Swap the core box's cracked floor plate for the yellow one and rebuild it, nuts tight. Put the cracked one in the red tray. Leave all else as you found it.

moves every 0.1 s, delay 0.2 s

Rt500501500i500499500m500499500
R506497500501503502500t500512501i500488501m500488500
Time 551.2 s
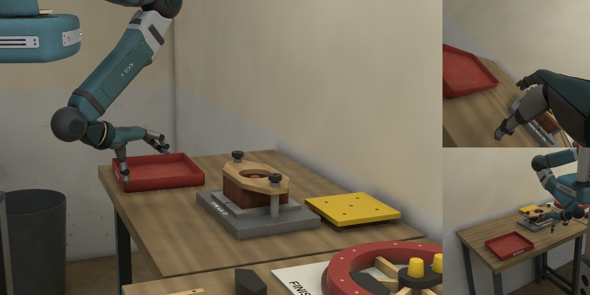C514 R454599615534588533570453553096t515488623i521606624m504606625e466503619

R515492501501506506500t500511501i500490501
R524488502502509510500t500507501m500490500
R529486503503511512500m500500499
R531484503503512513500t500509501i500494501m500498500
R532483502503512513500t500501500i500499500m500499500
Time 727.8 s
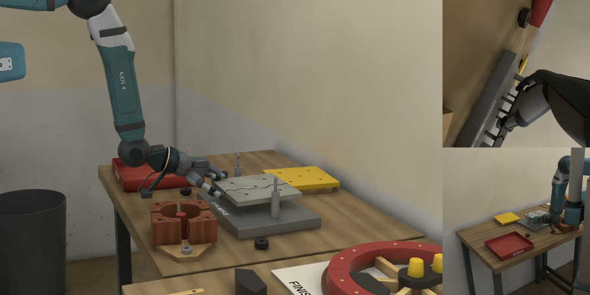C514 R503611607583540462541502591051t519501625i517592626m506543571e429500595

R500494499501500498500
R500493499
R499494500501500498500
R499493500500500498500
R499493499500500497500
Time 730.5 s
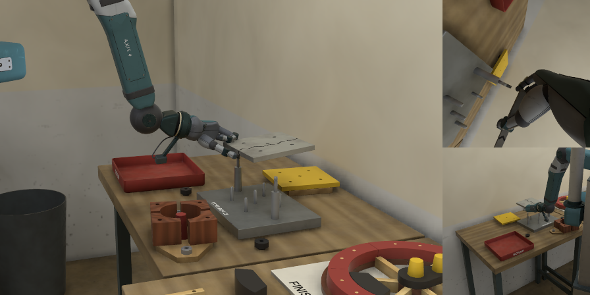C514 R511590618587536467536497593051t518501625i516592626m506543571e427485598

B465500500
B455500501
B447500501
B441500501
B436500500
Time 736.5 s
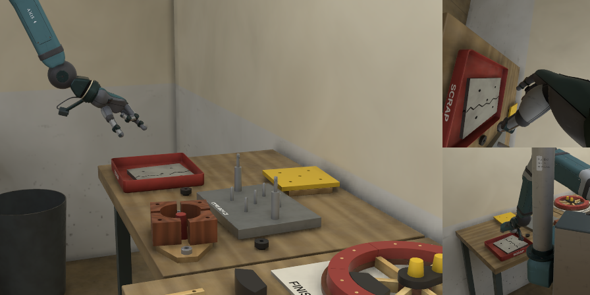C514 R438590672560570461554500584056t515498625i515596626m506543574e352474658

R501500440499510499500t500502500i500498500m500500499
R501500439499510499500t500499500i500501500m500500501
R502500439499510499500t500502500i500498500m500500499
R502500439499510499500i500499500m500500498
R502500439499510499500t500502500i500498500
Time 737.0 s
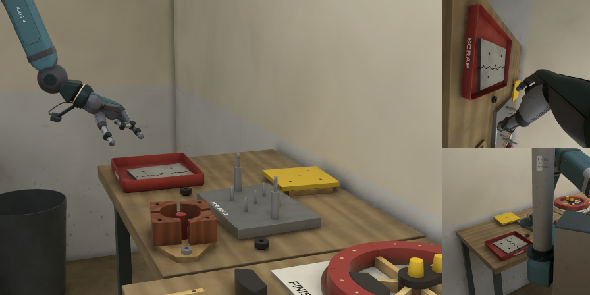C514 R438590642554569451568500574055t515499625i515595626m506544574e354471644

R501500439498510499500t500499500i500501500m500500501
R501500439498509499500
R501500440498509499500
R501500440499510499500m500500501
R501500440499510499500
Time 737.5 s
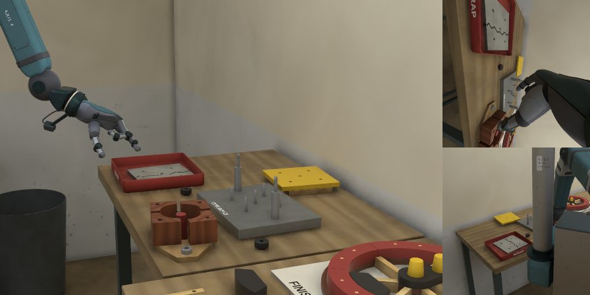C514 R439590611546567441579500561055t515499625i515595626m506543574e354473629

R501500439499509499500
R501500441498509499500
R501500448499508500500
R500499458499506500500
R499499475
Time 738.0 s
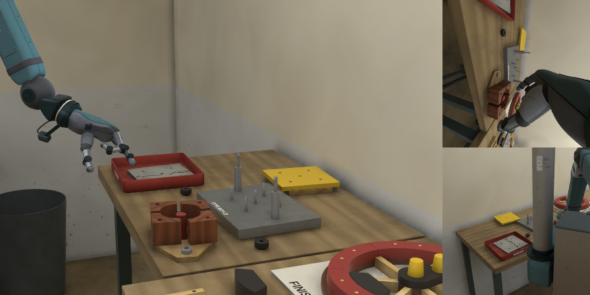C514 R439590580536565433588500547055t515499625i515595626m506543574e353477614

R499500490
R500500498
hold
B500500501
B503500508
B507500521
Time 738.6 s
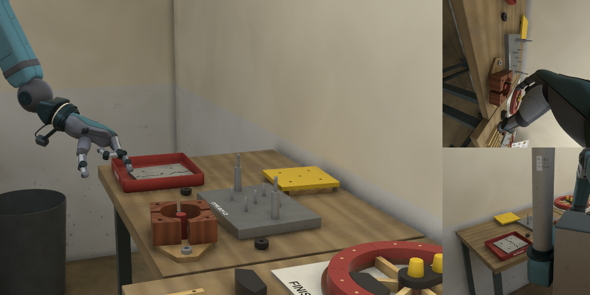C514 R439590572533564431590500544055t515499625i515595626m506543574e352479609

R501500501 B512500537
B517501551
R501500501 B521501562
B523501570
R500500500 B525502574
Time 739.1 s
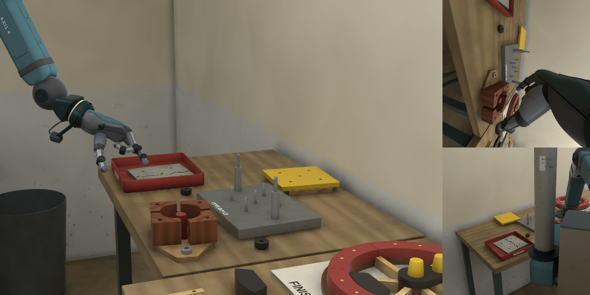C514 R449590586540564434586500552055t515499625i515595626m506543574e358479615

B525502577
R500500501 B525502574
B523502567
B520501558
B516501547
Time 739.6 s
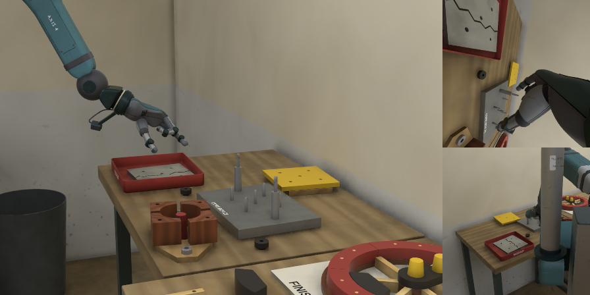C514 R469590630555564447569500572055t515499625i515595626m506543574e374479634

R499499499 B511501534
R499499499 B506500520
B505500507
R499499498 B512500503
B525500505
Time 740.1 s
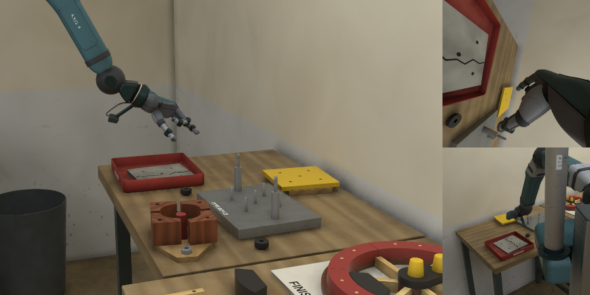C514 R475590657563564456557500582055t515499625i515595626m506543574e380479647

R503502499 B539501509
B551501512
R502502500500500500500 B559501513
B564501513
R500500500 B565501515
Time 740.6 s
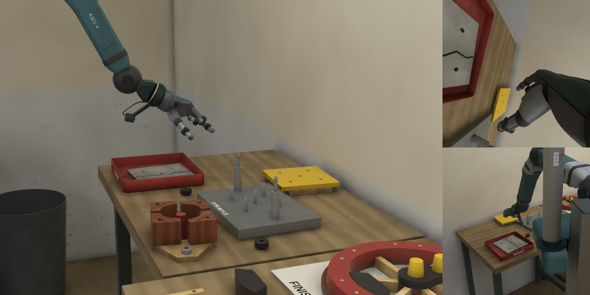C514 R489589660564564458555500584055t515499625i515595626m506543574e394479647

B564501515
B559501514
B552501512
B542501510
B530500506
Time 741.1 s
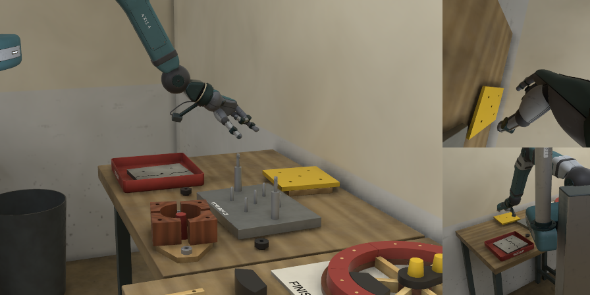C514 R520590664566564461550500586055t515499625i515595626m506543574e426479647

B516500503
hold
hold
hold
hold
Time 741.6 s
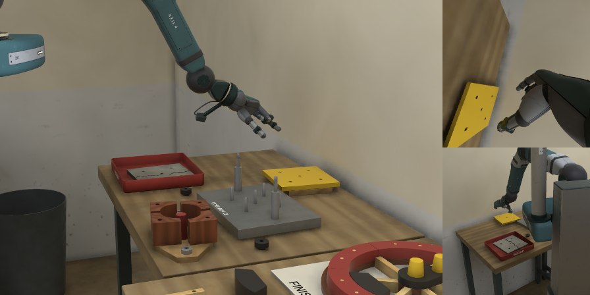C514 R533590666567564463549500587055t515499625i515595626m506543574e439479647

hold
hold
hold
hold
hold
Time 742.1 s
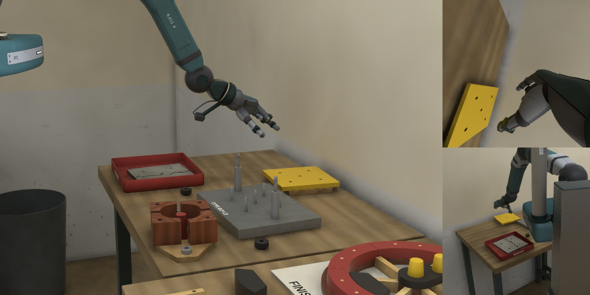C514 R532590667567564463548500587055t515499625i515595626m506543574e438479647

R501516499
R502533498
R503547497
R504549498500501500500
R502546498
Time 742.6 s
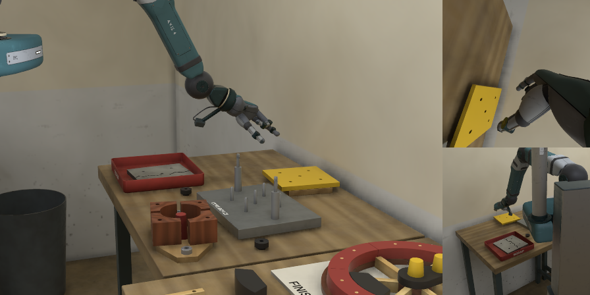C514 R532596667567564463549500587055t515499625i515595626m506543574e440485647

R502539498
R502532498
R502526499499500500500
R503518499498499498500
R503511498498498495500
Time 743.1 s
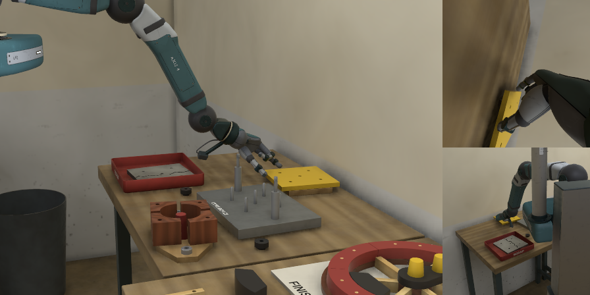C514 R534618665566564462550500587055t515499625i515595626m506543574e441507647

R505505498498498494500
R506502498498499495500
R504503497
R503503497499500496500
R501502497
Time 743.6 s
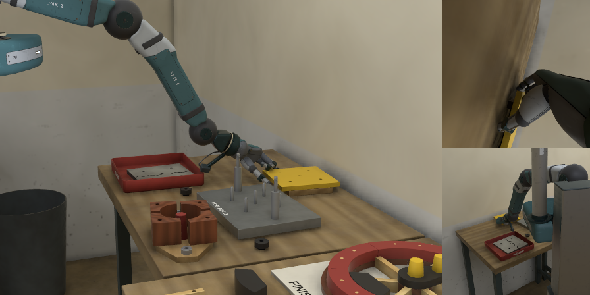C514 R536622664571559461548501588055t515499625i515595626m506543574e440515646

R501502497
R501502500499499494500t500502500i500498500m500500499
R500501503499498492500m500500498
R499501503499498491500m500500497
R499500504499497490500t500502500i500498500
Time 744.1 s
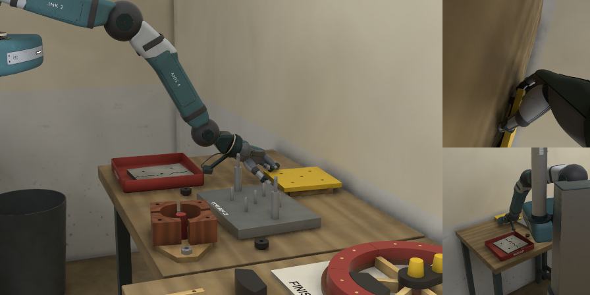C514 R538623661571558460548502587055t515499625i515595626m506543574e440516644

R500500505498497489500m500500498
R500498505498497490500
R500495503498498491500t499500500i499500500
R501493500497498492500i499501500m500500501
R502493499496498493500
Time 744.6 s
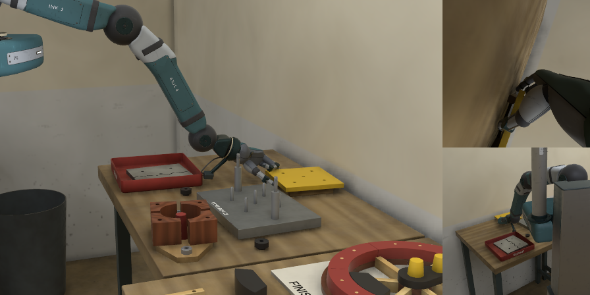C514 R538622661577550460546500589052t516501625i516592626m506544571e439518644

R502492499497498494500
R502490499498499494500
R502486498499500495500m500500501
R502480498500500497500
R502476498501500498500
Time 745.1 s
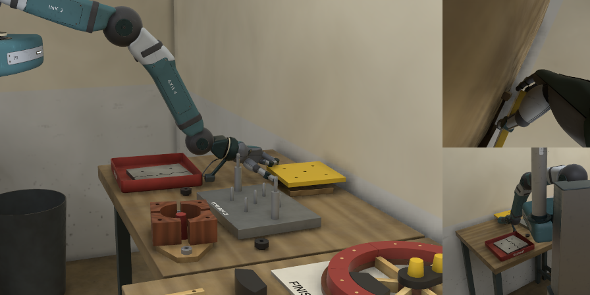C514 R539618661583539460544500590052t518501625i516593626m506544571e439519644

R500483499
hold
R500500499
Rt497499500m500500501
R500498499
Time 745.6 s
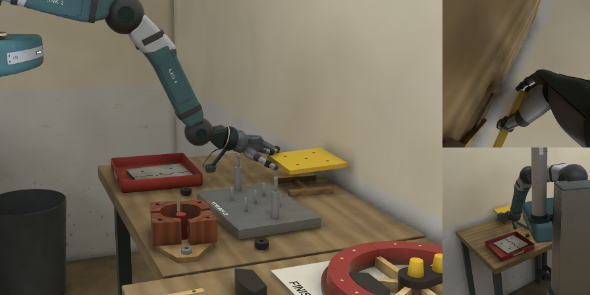C514 R540610661584537460544498590053t518501625i516593626m506543572e441511645

R500489499
R500479500t498501500i499499500
R500473500500500499500t499502500i500498500m500500499
R500474499t500499500i500501500m500500502
R500474499
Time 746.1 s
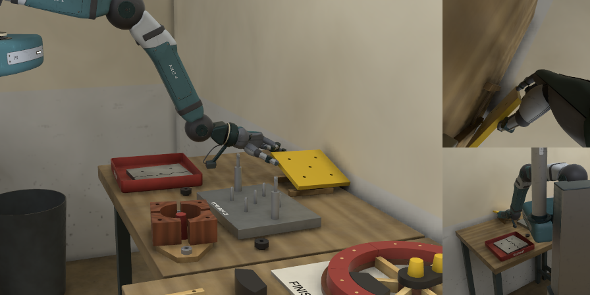C514 R540606661584536460544498590054t515500625i515594626m506543572e441507645

R500474500
R497477503
R493482506500499500500
R486490513500497500500
R479496519500496500500
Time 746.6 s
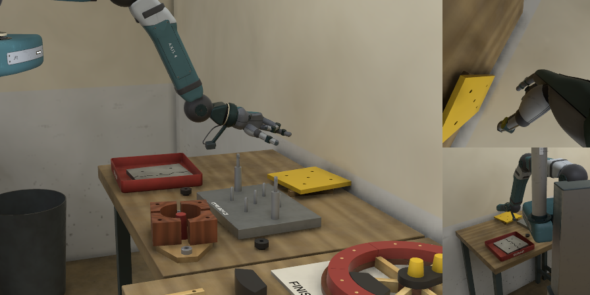C514 R539593661585536460543497590055t515499625i515594626m506543574e441494645

R474499524500495500500
R472500526500495500500
R471501526500494500500
R471500527500494500500
R471499527500494500500
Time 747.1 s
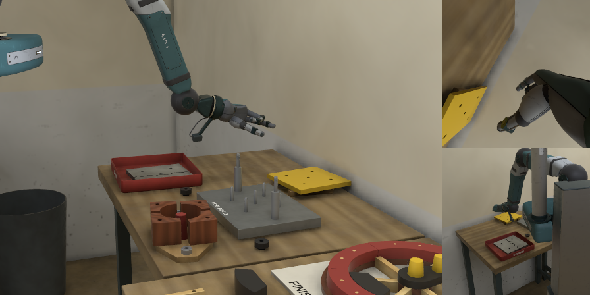C514 R529590671587536466537497593055t515499625i515594626m506543574e439487651

R471500527500494500500
R471501527500494500500
R471500527500494500500
R471500526500494500500
R471500527500493500500
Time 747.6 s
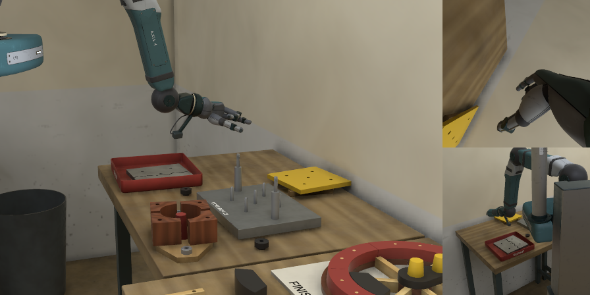C514 R514590686590536476527497596055t515499625i515594626m506543574e435484659

R472500527500493500500
R472500526500493500500
R471500526500493500500
R471500527500493500500
R472500527500493500500
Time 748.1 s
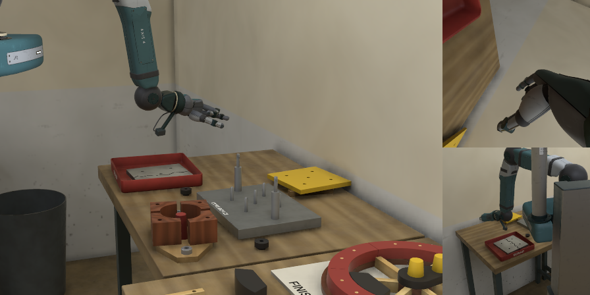C514 R499590699592536487515498599055t515499625i515594626m506543574e431482667

R472500526500493500500
R472500526500493500500
R472500526500493500500
R472500526500493500500
R471500526500493500500
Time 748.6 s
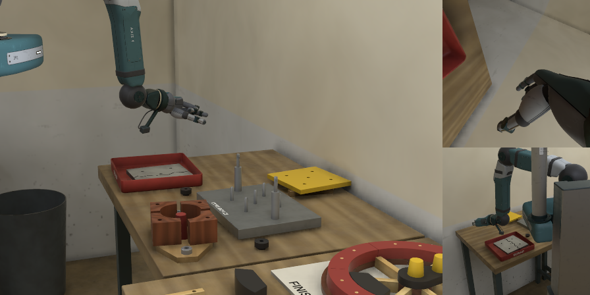C514 R485590713593536498503498600055t515499625i515594626m506543574e425481676

R472500527501493500500
R472500527501493500500
R473500526500493500500
R472500526500493500500
R472500526500493500500
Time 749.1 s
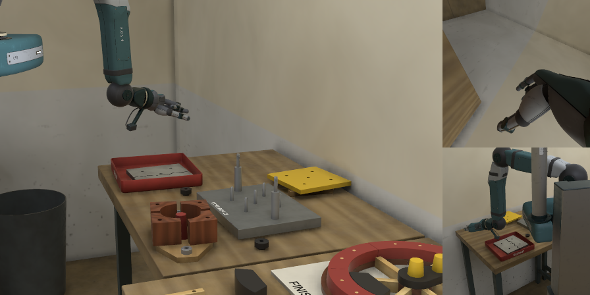C514 R471590727593536510490497599055t515499625i515594626m506543574e417481684

R472500526500493500500
R473500527500493500500
R473500527500493500500
R473500526500493500500
R473499526500493500500
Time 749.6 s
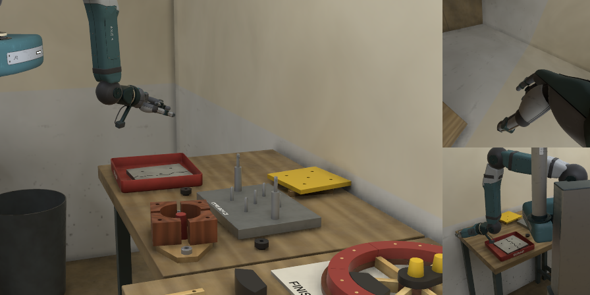C514 R457590741591536522477497597055t515499625i515594626m506543574e409481691

R474500526500493500500
R476500523500494500500
R485500514500496500500
R493499506
hold
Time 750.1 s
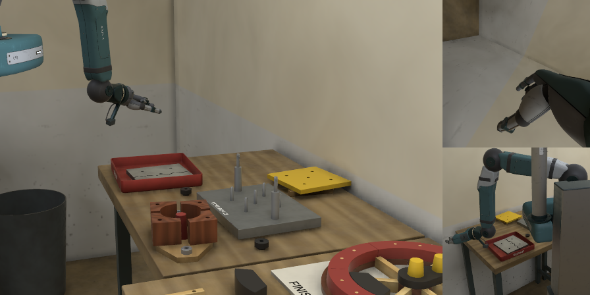C514 R444590754587536533466497594055t515499625i515594626m506543574e401481697

hold
R490499508500500507500t500504500i500495500
R480498516500499513500t500510500i500489500
R472497522499499517500t500510500
R469496524498500519500t500510500i500490500
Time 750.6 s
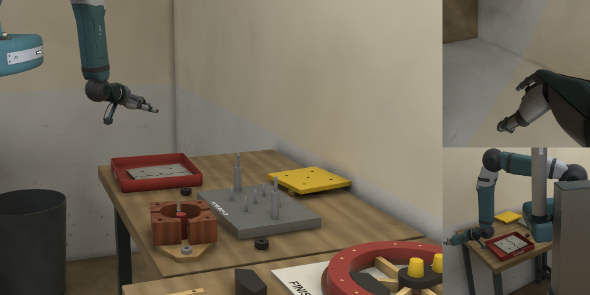C514 R441590757586539534465496593054t515499625i515594626m506543574e399480698

R468496525498500520500t500509500i500490500
R467496526498501520500t500509500i500489500
R466497526497502520500t500509500i500489500
R465497527496502520500t500509500i500494500
R465496527495503519500t500500499i500496499
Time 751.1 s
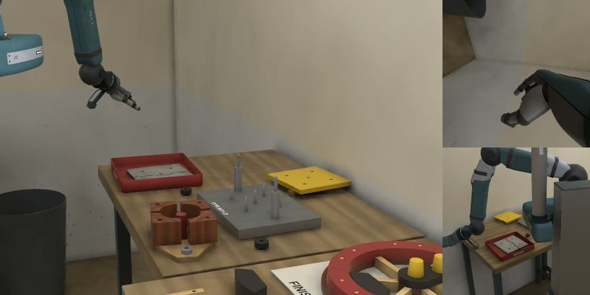C514 R425589769569565533468487594031t515514625i515577626m506543574e390472700

R464496528495504519500t500509498i501488497m500500498
R464496528495505519500t500502499i500496499m500501500
R464496529494506518500t501512498i501489498m500500498
R464496529493506517500t500501501i499506502m500500501
R463496529493507517500t500505500i500498500m500499500
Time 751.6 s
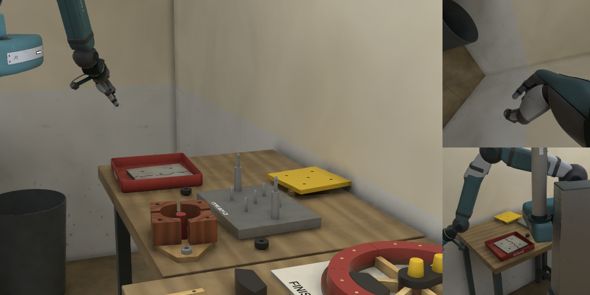C514 R407589782544587523479486597015t515524624i516564624m506543573e381469702

R463496529493508517500t499496501i499507501m500500501
R462497529492509516500m500500501
R462497529491509515500
R463497529491510514500
R467496526492509512500
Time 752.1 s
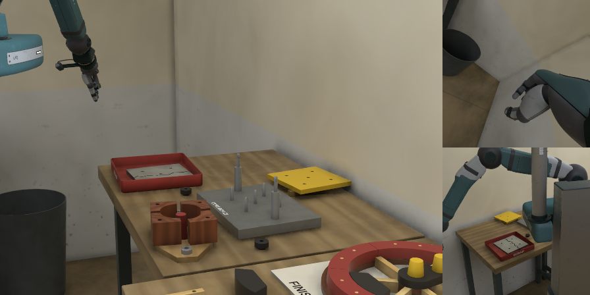C514 R388587797518598506495495600014t515526624i515567625m506543574e373473705

R473497520494508509500
R484498511497504505500
hold
R499500500500500500500
hold
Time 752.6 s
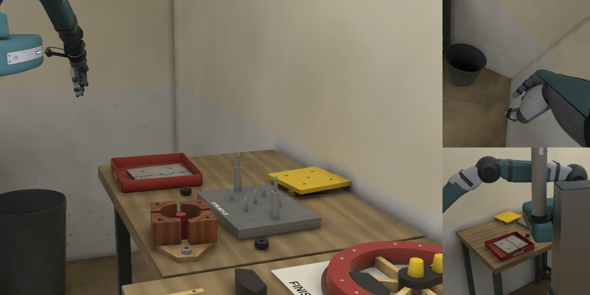C514 R372586808499600492509508599017t515524624i515569625m506543574e367484709

R500500500
hold
B500500495
B500500487
B500500477
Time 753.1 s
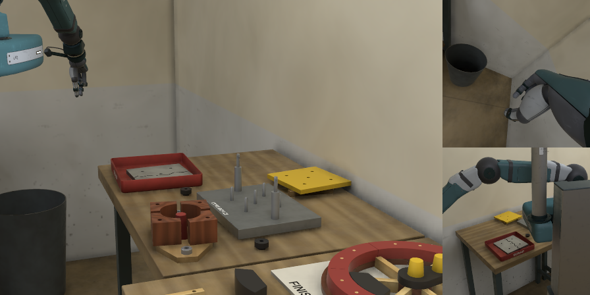C514 R372586808499600492509508599017t515524624i515569625m506543574e366484709

R502499500 B500500467
B500500458
R501500499 B500500449
B500500442
B500500435
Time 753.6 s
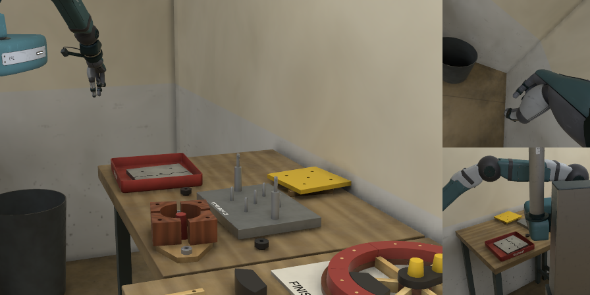C514 R392586804499600492520508598017t515524624i515569625m506543574e374484706

R501499500 B500500429
B500500425
B500500420
R500500499 B500500417
R500500499500501500500 B500500414
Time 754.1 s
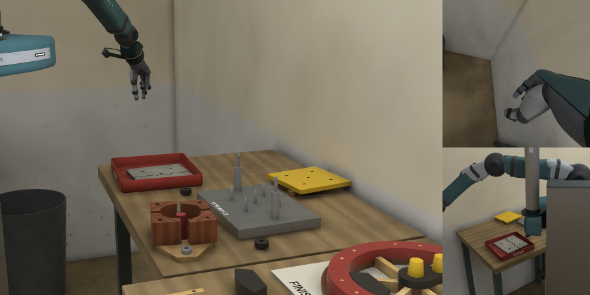C514 R434586787497600493543508590017t515524624i515569625m506543574e392484697

B500500414
B500500414
B500500416
B500500418
B500500423
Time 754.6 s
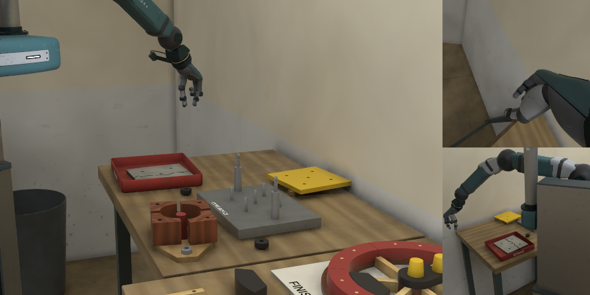C514 R478586751494600494569508572017t515524624i515569625m506543574e411484679

B500500427
B500500433
B500500439
B500500447
R499499500 B500500455
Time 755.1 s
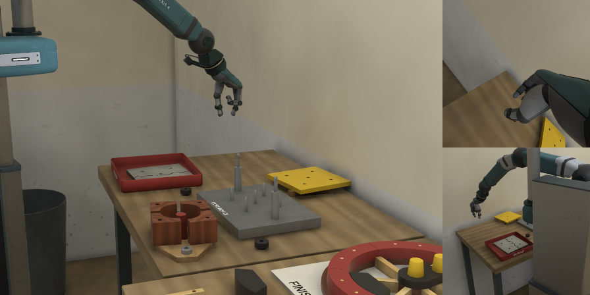C514 R506586712493600496585508551017t515524624i515569625m506543574e423484659

B500500464
R499500501 B500500473
R500500501500500500500 B500500482
R500500502
B506500499
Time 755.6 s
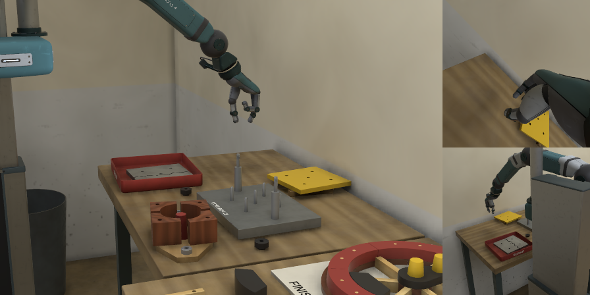C514 R516586689493600497592508539017t515524624i515569625m506543574e427484647

R499500500 B518500501
B534500500
B547500500
B556500500
B562500500
